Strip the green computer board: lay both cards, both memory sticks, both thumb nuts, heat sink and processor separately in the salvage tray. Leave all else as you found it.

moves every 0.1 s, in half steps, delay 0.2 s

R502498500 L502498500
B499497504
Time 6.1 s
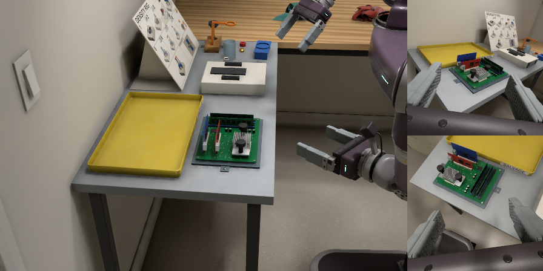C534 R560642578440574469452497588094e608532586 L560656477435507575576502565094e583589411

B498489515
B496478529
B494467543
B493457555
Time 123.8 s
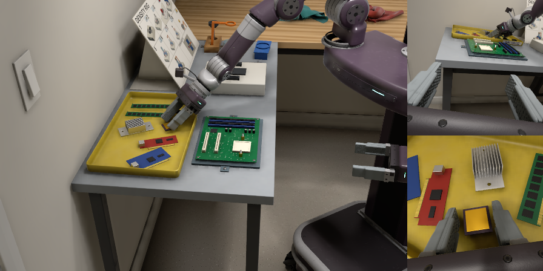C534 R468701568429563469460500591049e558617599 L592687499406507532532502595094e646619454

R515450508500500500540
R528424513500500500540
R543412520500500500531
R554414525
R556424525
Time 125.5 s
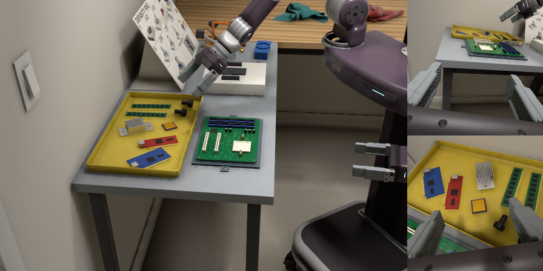C534 R484674575429563469460500591094e576591605 L592687499406507532532502595094e645619454

hold
hold
hold
hold
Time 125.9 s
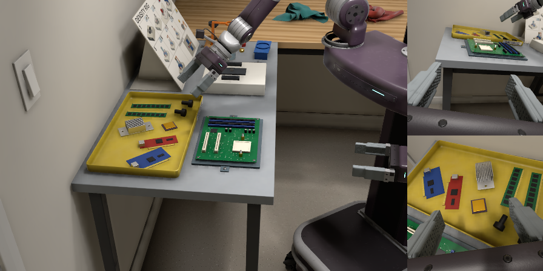C534 R484674575429563469460500591094e576591605 L592687499406507532532502595094e645619454

done
